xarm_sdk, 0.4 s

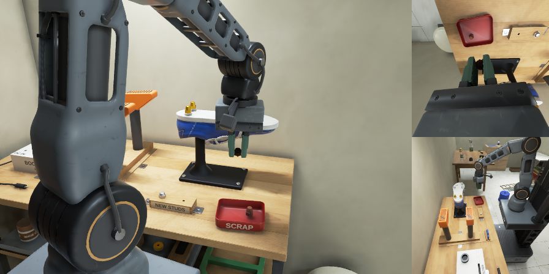R 395 -98 917, -1 0 -100, -28 96 1, 15. Base. Camera -197 -277 1203, 85 36 -39, 39 -92 -1
arm.set_servo_cartesian([395.2, -98.3, 917.0, 179.6, -0.3, -163.8])
arm.set_gripper_position(132)
base.move(0.0, 0.0, 0.0)

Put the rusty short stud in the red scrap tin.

arm.set_servo_cartesian([379.7, -97.9, 820.3, 179.8, -0.5, -165.4])
arm.set_gripper_position(0)
